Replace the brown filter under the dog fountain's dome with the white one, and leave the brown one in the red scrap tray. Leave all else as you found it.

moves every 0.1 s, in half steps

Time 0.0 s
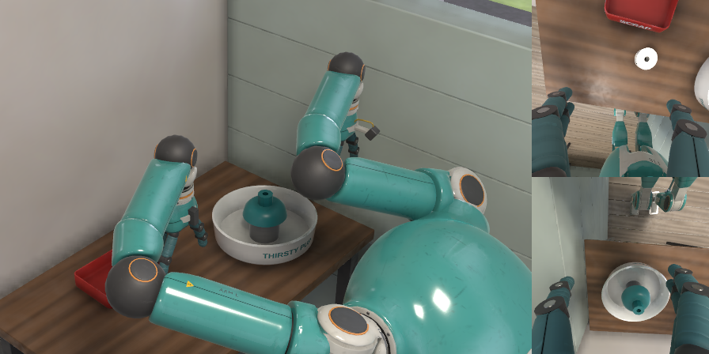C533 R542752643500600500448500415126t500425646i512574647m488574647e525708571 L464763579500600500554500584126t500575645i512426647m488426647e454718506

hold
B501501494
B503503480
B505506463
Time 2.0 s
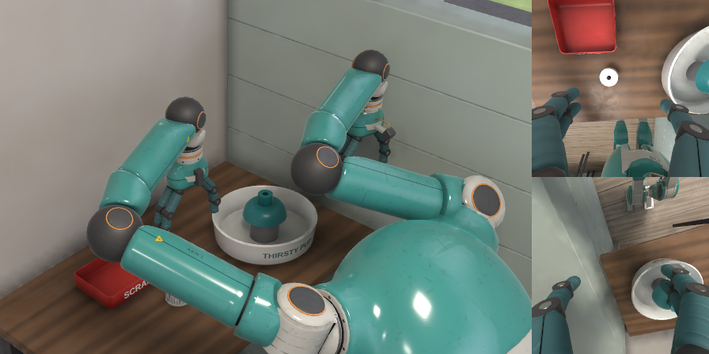C533 R553754648501600500419500441109t500436646i512562647m488562647e525713581 L466759607500600500573500568110t500564646i512437647m488437647e442717537

R421512506500532500500t500507499i500490499m500490499e511488472 L487486501t500492500i500511500m500511500
R418510507500534500500t500506500i500489500m500489500e514476473 Lt500494500i500511500m500511500
R416512507502534501500t500506500i500488500m500488500e511484483 L500500500t500494500i500511500m500511500
R415512508501534503500t500506500i500488500m500488500e505492491 Lt500494500i500511500m500511500
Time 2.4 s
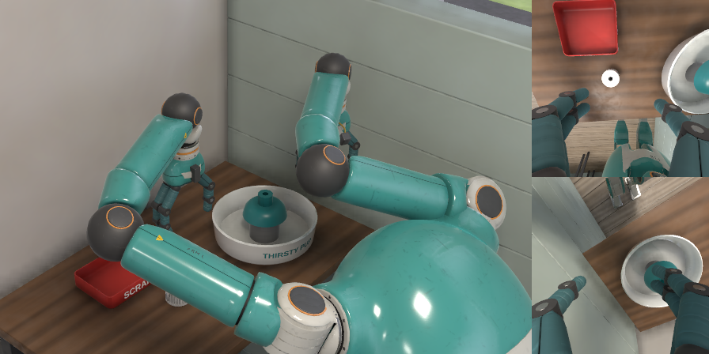C533 R535756650501600500407501462089t500444646i512549647m488549647e527710576 L465757607500600500574500568089t500556646i512450647m488450647e442716537

R415514508499534502500t500508500i500488500m500488500e499502502 Lt500493500i500509500m500509500
R415512508499536502500t500508500i500488500m500488500e495508509 Lt500492500i500504500m500504500
R416512507502536501500t500509500i500488500m500488500e492514510 Lt500492500i500503500m500503500
R419514505502534501500t500509500i500495500m500495500 Lt500501500i500501500m500501500
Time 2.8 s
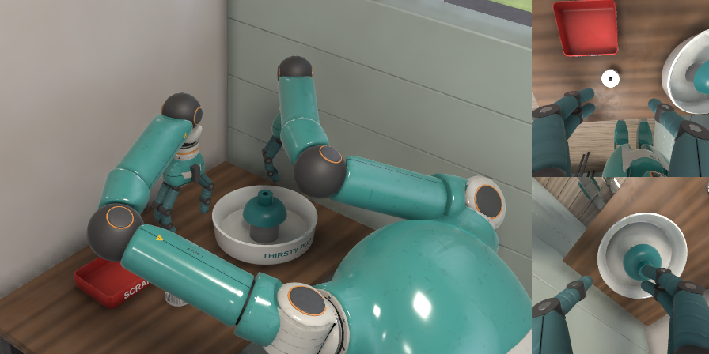C533 R516759651501600500401501488065t500453646i512535647m488535647e527712577 L465758607500600500573500568074t500547646i512456647m488456647e442716537

R430520505499532502500t500509500i500495500m500495500 Lt500497500i500507500m500507500
R444526506499530502500t500509500i500496500m500496500 Lt500499500i500501500m500501500
R468530505501524503500t500501500i500499500m500499500 Lt500495500
R487528501502516501500t500506499i500493499m500493499 Lt500499500i500500499m500500499
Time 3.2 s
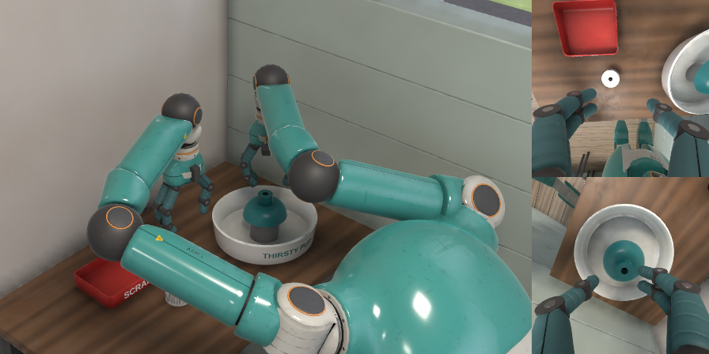C533 R506765652500600500400500508054t500461646i512532647m488532647e524716580 L465758607500600500573500568070t500546646i512459647m488459647e442716537

R498516499500508500500t500503500i500499500m500499500 Lt500491499i500507499m500507499
Rt500505500i500499500m500499500 Lt500498500i500499500m500499500
Rt500501500i500500501m500500501
Rt500510499i500493499m500493499 Lt500502500
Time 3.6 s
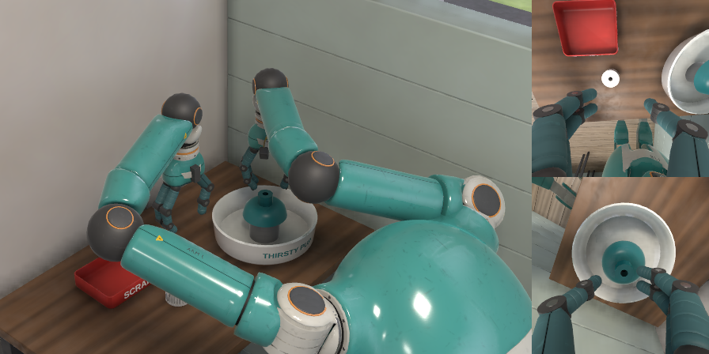C533 R506766652500600500401500510048t500465645i512530647m488530647e524716580 L465758607500600500573500568066t500543646i512459647m488459647e442716537

R500502500t500503500i500501500m500501500
R497518503i500502500m500502500
R494536504
R494542504
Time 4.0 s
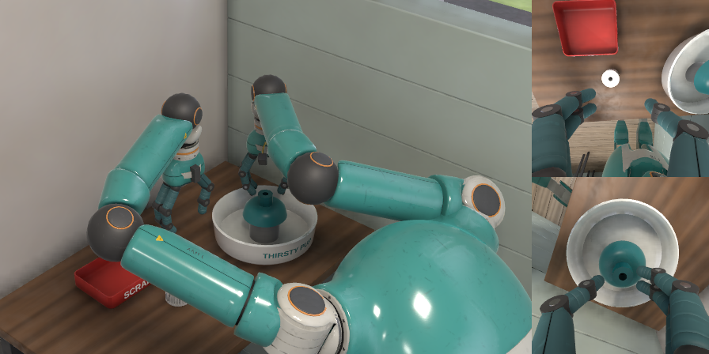C533 R505771653500600500401500510045t500469645i512530647m488530647e524717580 L465758607500600500573500568068t500543646i512458647m488458647e442716537

R494536504
R497522501
R500508500
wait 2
Rt500508500i500492500m500492500
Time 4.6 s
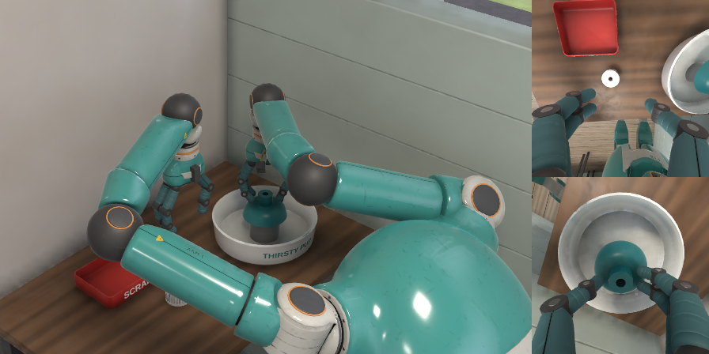C533 R504775653500600500401500510045t500468645i512531647m488531647e524718580 L465758607500600500573500568068t500543646i512458647m488458647e442716537

R500500500500498500500t500512500i500488500m500488500
Rt500512500i500488500m500488500
R500500500500498500500t500506500i500495500m500495500
Rt500505497i500497498m500497498e501494503
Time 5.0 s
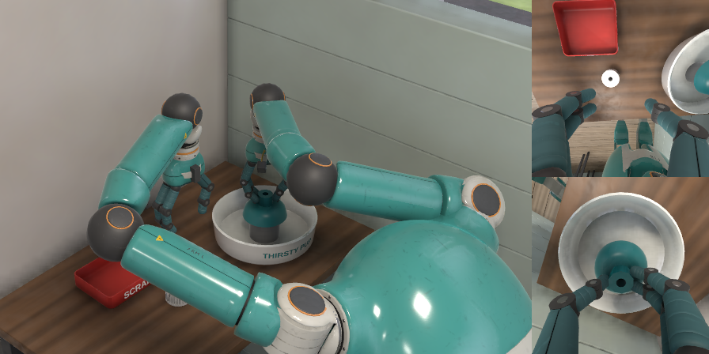C533 R504775653500600500400500509026t500477646i512521647m488521647e524718580 L465758607500600500573500568068t500543646i512458647m488458647e442716537

R498500499500496500500t500514494i500490496m500491496
R498498499500490500500t500523489i500483493m500484493
R498496499500482500500
R498496499500462500500t500523490i500482493m500484494
